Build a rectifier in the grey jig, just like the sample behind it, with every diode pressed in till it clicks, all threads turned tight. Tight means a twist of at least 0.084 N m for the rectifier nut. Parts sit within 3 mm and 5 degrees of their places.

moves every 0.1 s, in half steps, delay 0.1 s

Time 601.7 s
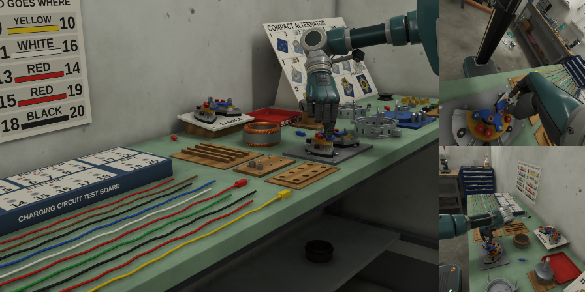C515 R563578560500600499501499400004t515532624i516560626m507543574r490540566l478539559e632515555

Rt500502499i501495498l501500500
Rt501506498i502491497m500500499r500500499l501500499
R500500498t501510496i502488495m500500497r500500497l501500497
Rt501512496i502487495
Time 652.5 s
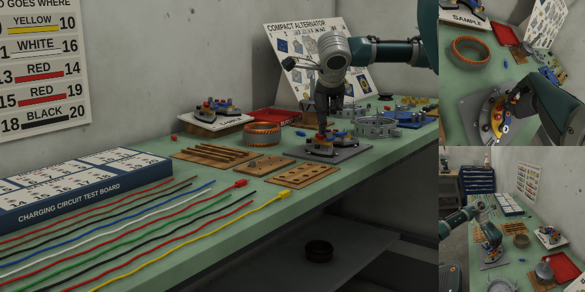C515 R562579574500600500509500600002t515534624i516558626m507545563r490542556l478542551e643531546

R498498496500476500500t500499500i500501500
R498496496500454500500t500498500i500502500
R502496498500422500500t500498500i499502500
R502496498500398500500t500496500i499504500
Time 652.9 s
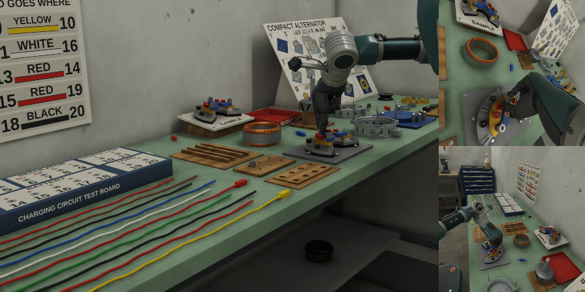C515 R561578574500600500475500597006t515532624i516561626m507545563r490542556l478542551e651526546

R502496498500392500500t500498500e570424500
R500496496498396502500m500499503r500499502l500499502e546420506
R500496498498408502500r500499504l500499503e524428509
R500496500500422502500m500499507l501498506
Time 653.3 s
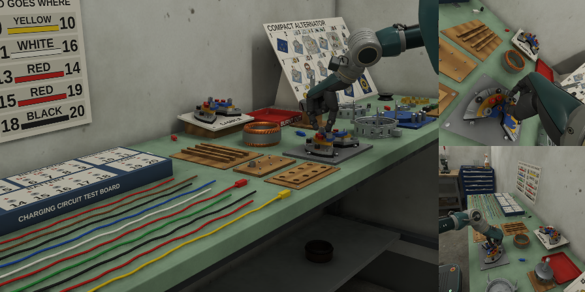C515 R562578574501600500416501554009t514530624i515564626m507544565r490541558l478541552e661510547

R500498500500430502500t500499500m500499504r500499506l500499504e500474506
R502498498498432502500i500500499l500500502
R500496500500432502500m499500502r500499505l500500502
R500498496500430500500r500500502
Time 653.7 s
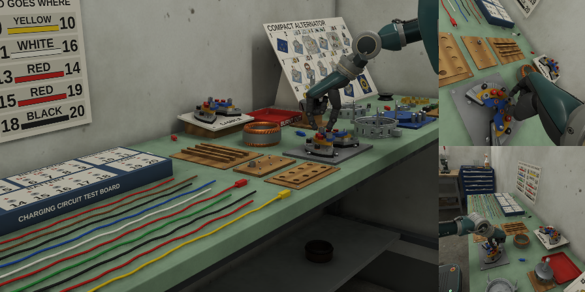C515 R562578574501600500401501513009t514529624i515564625m507544569r490540564l478540556e661507548

R498498496500428500500m500500502r500500502
R498498496498418500500m500500502l500500501
R498498496498400500500m500500502
R498498496500386502500m500500502
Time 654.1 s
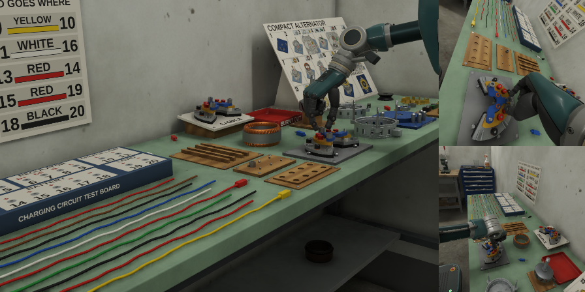C515 R562578574501600500414501448010t514529624i515565625m506543572r490540566l478540558e650514551

R500500496500380502500m500500502l501499501e391522522
R500500496500386500500m500500502
R500500496500400498500
R502500496500426498500t500504500i500496500
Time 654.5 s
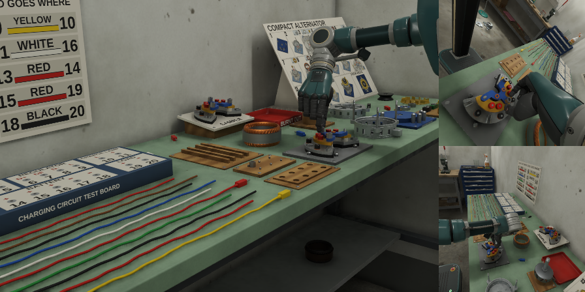C515 R561578574499600500479499402010t514529624i515565625m506543574r490540566l479539559e629517554

R504500498502458498500
R504502498502482498500t501504500i501496500
Rt500504500i500496500
Ri500496500
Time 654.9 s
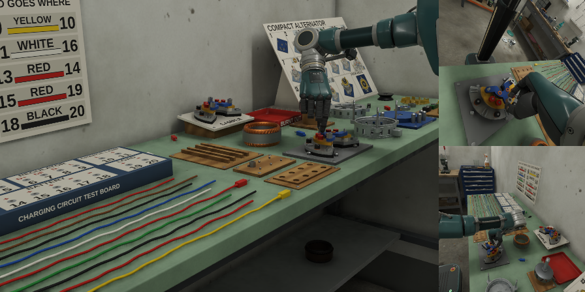C515 R561579574500600500498500400003t515534624i516560625m506543574r490540566l479539559e624517555

Rt500504500i500498500
Rt501502499i501497499
R500500498500512500500t501506498i501493497m500500497r500500498l500500498
R500500498500534500500t501510496i502489496r500500497
R502498498502564500500m500500497l501500497
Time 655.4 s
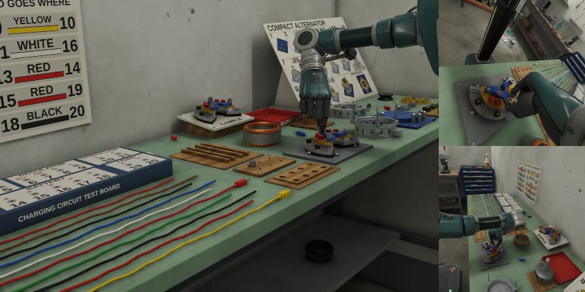C515 R561579574500600500492500400001t515535624i516559625m506544573r490540565l479539558e626518554

R502498496502594500500m500500497r500500497e588492493
R502498496502614500500m500500497r500500497l501501498
R502500498500622500500m500500497r500500497l500500498
R500498498500614502500m500500497r500500497l500500498
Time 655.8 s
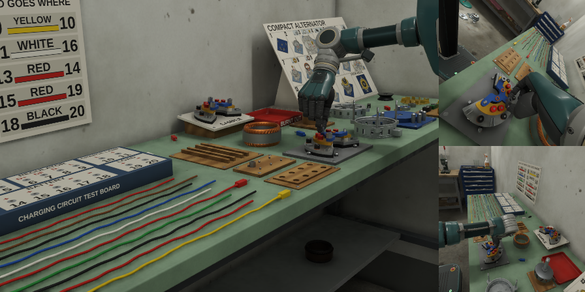C515 R561579574501600501429501429001t514536623i516559625m507544569r490540562l479540555e647515552

R500498498502596502500
R500498496502582502500t503509498m500500497r500501497l500501498
R502500496502576500500
R502498496500572500500m500500497l500501498
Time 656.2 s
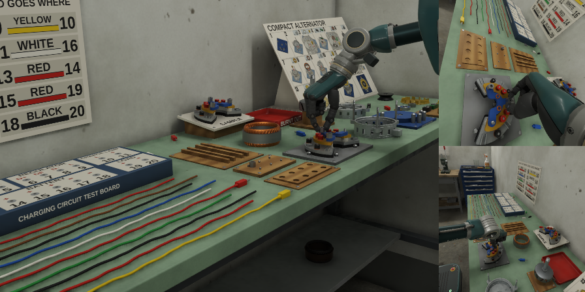C515 R562579574501600500400501490001t515535624i516559625m507544566r491540558l479540553e659509549

R502498496500568500500m500501498r499501498
R500500496500566500500
R500500494500568500500e506522492
R500500494500576500500t502510497m500501499r500502499l500501499e499548488
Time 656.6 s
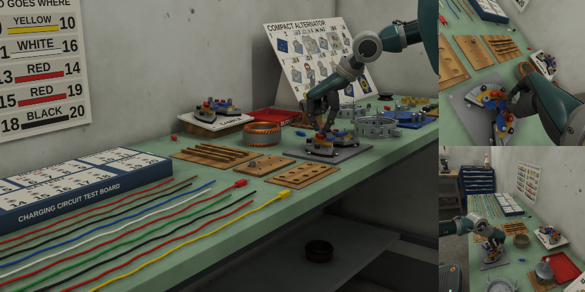C515 R562579574501600500408501539001t515535624i516559625m507545563r490541556l479541551e662509547

R500500496502584500500e487560489
R500500498502596500500
R500500498502610500500
R500498498502608498500
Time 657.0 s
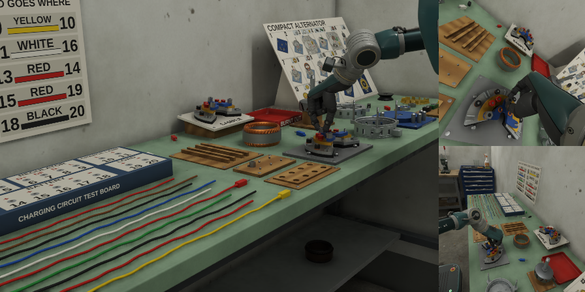C515 R562579574500600500441500581002t515536624i516559625m507546563r490543556l478542551e659519546

R500498498500596498500e422558502
R500498496500568498500
R500498496502534498500t503509497i501491497
Rt501504499i500495499
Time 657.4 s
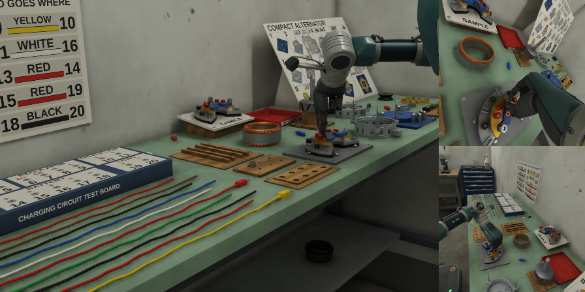C515 R562579574500600500507500600002t515536624i516559625m507546563r490543556l478542551e644532546

R502498496500498498500t500499500i501500500
R500498498498484498500i500501500
R500498498500466500500t500498500i500501500
R500498498500436500500t500498500i500502500
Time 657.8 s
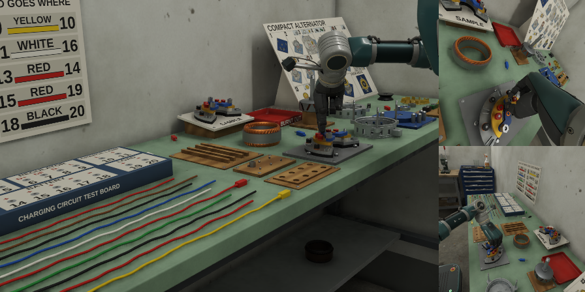C515 R561579574500600500501500600004t515534624i516560625m507546563r490543556l478542551e646530546

R502496496498404500500t500497500i500502500
R502496496498390500500t500498500e576420502
R502496496498394502500
R500496498498402502500e534428506
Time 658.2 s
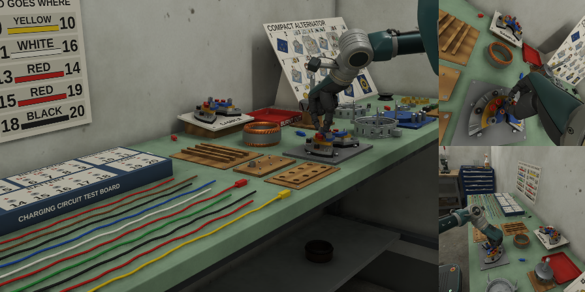C515 R562578574502600500438501578008t515531624i516563626m507546563r490543556l478542551e660516546

R498496498500416502500i500499499e514438509
R500496502500428502500
R502498500498432502500t500499500i499501500m500499504r500498504l500499503
R500498498498432502500m500499505
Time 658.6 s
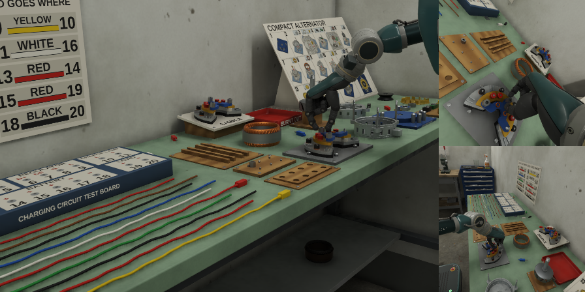C515 R562578574501600500404501530008t515531624i516562625m507546563r490543556l478542551e661508548

R498498498500430502500m500499505r500499504l500499503
R498498496500428502500t500499500m500499505r500499504l501499504
R498498496500424502500m500499505r500499504l501499504
R500498496500408500500m499500505r500499505l501499504
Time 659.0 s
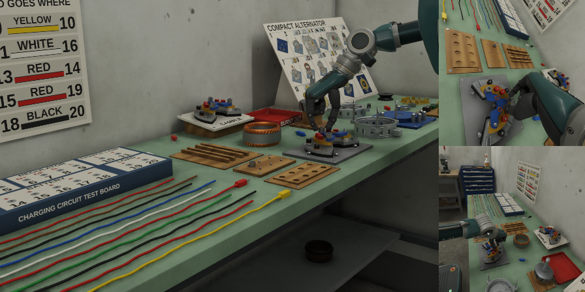C515 R562578574500600500402500479009t515530624i515564625m507544569r490541562l478540556e655512549

R500498496500392500500m499500502r500500502
R498498496498382500500i500501500m500500502r500500502l500500502e395530519
R498498496500382500500l500500501
R500500496500394500500e395502515
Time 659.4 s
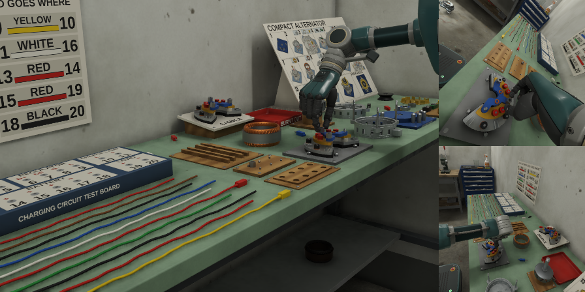C515 R561578574499600500446500416009t515530624i515564625m506543573r490540565l479539559e636518553

R502500496500412498500t500502500i500498500m500500501r500500501
R502500498502444498500t500504500i500496500
R502502498502474498500t500504500
Rt500504500i500495500
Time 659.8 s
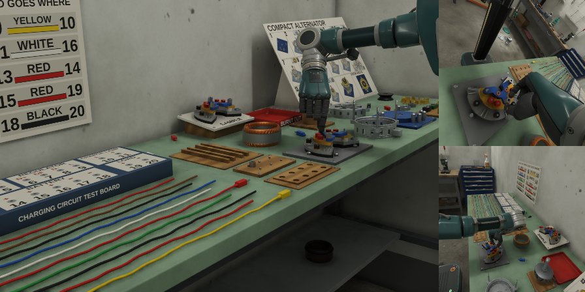C515 R561579574499600500496500400005t515532624i516562625m507543574r490540566l479539559e624517554

Rt500504500i500496500
Rt500499500i500495500
Rt501502499i501497499
R500500496500504500500t501507497i501493497m500500498r500500498l500500499
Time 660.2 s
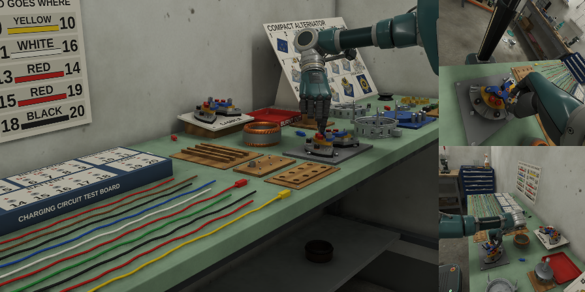C515 R561579574500600500498500400003t515533624i516559626m507543574r490540566l479539559e624517554

R500500498500524500500t501512496i502490496m500500497r500500497l501500497
R502498498502552500500m500500497
R502498498502584500500m500500497r500500497l501501497e576494496
R502498496502608500500m500500497r500500497
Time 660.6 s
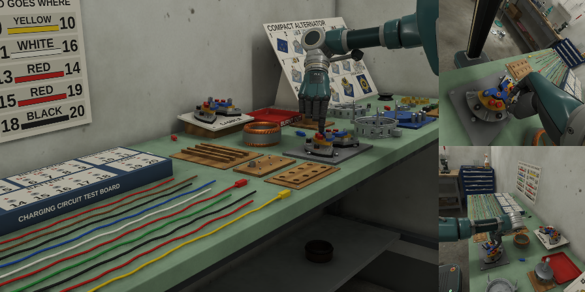C515 R561579574500600501463501407001t514535623i516558625m507543571r490540563l479539556e633517554

R502498496500620500500m500500497r500500497l500500498
R502498496500618502500t503510498m500500497r500500497l500500498
R502498496500602502500e581466482
R500498496502586502500t504510497m500500497r500501497l500501498
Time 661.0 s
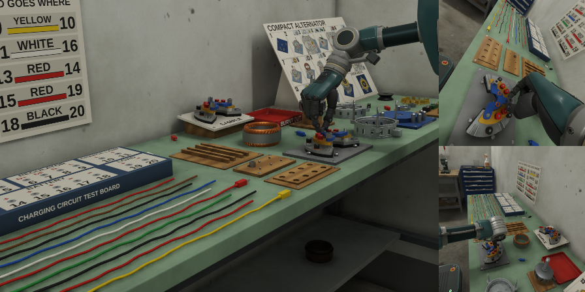C515 R562579574501600500407501464001t513535624i516558625m507544567r490540559l479540554e654512550

R500500496502578500500
R500500496500574500500m500500497l500501498
R500500496500570500500r499501499
R500500494502566500500
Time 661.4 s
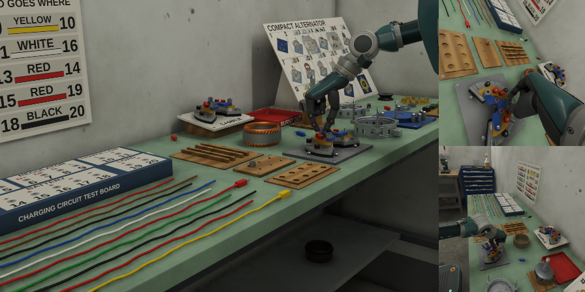C515 R562579574501600500401501511001t515535624i516558625m507544565r490541557l479541552e659508549

R500500494502566500500m500501499r500501499l500501499e512516491
R500500494500572500500e503542488
R500498494502580500500e493560486
R500498496502590500500m500501499r499501499
